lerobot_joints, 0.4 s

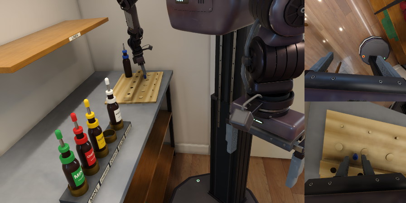R joints -21 75 -99 46 25 31 -47, -114 -683 60, -15 9 -98, 48 88 0, 30. L joints -29 98 14 125 -73 -3 127, 336 365 297, 0 0 -100, 0 -100 0, 110. Torso joints 931. Base. Camera 670 523 637, -49 -72 -49, -79 61 -11
{"right_j1.pos": -21.5, "right_j2.pos": 75.1, "right_j3.pos": -98.9, "right_j4.pos": 45.8, "right_j5.pos": 25.2, "right_j6.pos": 31.2, "right_j7.pos": -47.3, "right_grip.pos": 28, "left_j1.pos": -29.4, "left_j2.pos": 98.2, "left_j3.pos": 14.2, "left_j4.pos": 124.6, "left_j5.pos": -73.3, "left_j6.pos": -2.7, "left_j7.pos": 127.3, "left_grip.pos": 100, "t1.pos": 931.1, "forward.pos": 0.0, "left.pos": 0.0, "turn_left.pos": 0.0}

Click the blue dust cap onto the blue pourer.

{"right_j1.pos": -21.6, "right_j2.pos": 69.8, "right_j3.pos": -97.6, "right_j4.pos": 38.4, "right_j5.pos": 24.2, "right_j6.pos": 33.3, "right_j7.pos": -46.7, "right_grip.pos": 28, "left_j1.pos": -29.4, "left_j2.pos": 98.1, "left_j3.pos": 14.2, "left_j4.pos": 124.6, "left_j5.pos": -73.3, "left_j6.pos": -2.7, "left_j7.pos": 127.2, "left_grip.pos": 100, "t1.pos": 931.1, "forward.pos": 0.0, "left.pos": 0.0, "turn_left.pos": 0.0}
